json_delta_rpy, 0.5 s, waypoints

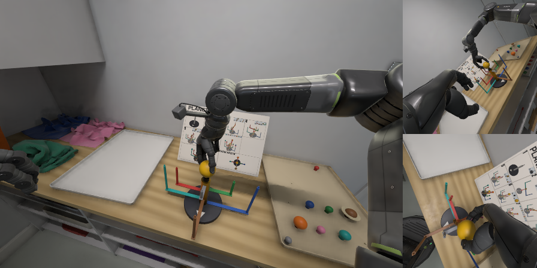R 438 -191 964, -47 2 -88, 88 -4 -47, 46, tips 13 16 124, 24 77 125, 6 77 126, -10 43 56, -22 42 51. L 375 168 1079, 16 -39 -91, -33 84 -42, 42, tips 15 -18 124, 24 -75 125, 6 -75 125, -10 -40 66, -22 -39 59. Base. Head -23 23. Camera 170 -37 1276, 77 -36 -53, -38 -92 7

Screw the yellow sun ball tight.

{"right": {"position": {"x": -2.2, "y": -1.3, "z": 0.0}, "rotation": {"roll": 0.2, "pitch": 0.0, "yaw": -58.9}, "grip": 0.32, "thumb": {"thumb_x": 6.0, "thumb_y": 19.0, "thumb_z": -3.0}, "index": {"index_x": -0.5, "index_y": -7.4, "index_z": -1.0}, "middle": {"middle_x": 0.2, "middle_y": -9.5, "middle_z": -2.3}, "ring": {"ring_x": -0.5, "ring_y": -0.5, "ring_z": 0.6}, "little": {"little_x": 0.3, "little_y": 0.0, "little_z": -0.1}}, "left": {"position": {"x": 0.1, "y": 0.1, "z": -0.2}, "grip": 0.44, "thumb": {"thumb_x": 0.1, "thumb_y": -0.1, "thumb_z": 0.0}, "index": {"index_x": -0.1, "index_y": -0.8, "index_z": 0.5}, "middle": {"middle_x": 0.0, "middle_y": -0.8, "middle_z": 0.0}, "ring": {"ring_x": 0.0, "ring_y": 0.2, "ring_z": -0.3}, "little": {"little_x": 0.3, "little_y": 0.1, "little_z": -0.6}}}
